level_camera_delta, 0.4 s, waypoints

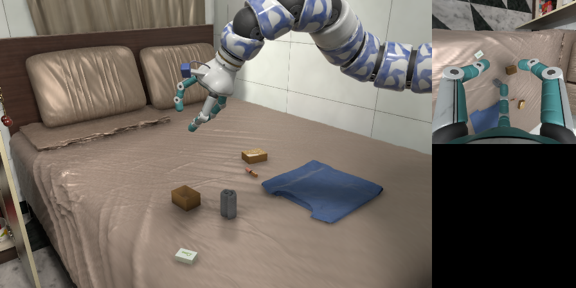R -56 248 784, -51 83 22, -5 -28 96, 58, tips 0 -37 147, 32 18 147, -32 18 147. Camera 668, -1 38 93, 100 2 0

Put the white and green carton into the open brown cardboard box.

R499616500500500500501t500500500i500500500m500500500
